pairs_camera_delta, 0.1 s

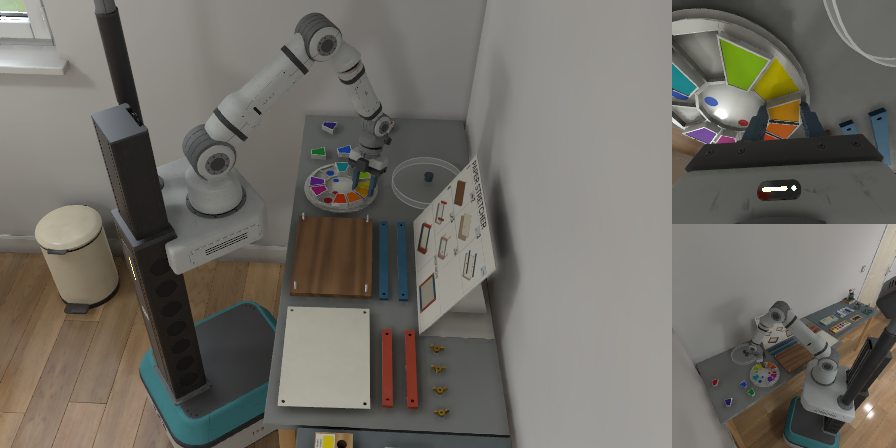R 83 -108 2108, -15 85 51, 84 38 -39, 46. Base. Camera 1414, 1 -72 -69

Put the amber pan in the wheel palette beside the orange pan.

position x=+0 y=+1 z=+1 rotation rx=+0.1 ry=+0.0 rz=+0.1 grip=+16 | base forward=+0 left=+0 turn_left=+0.0
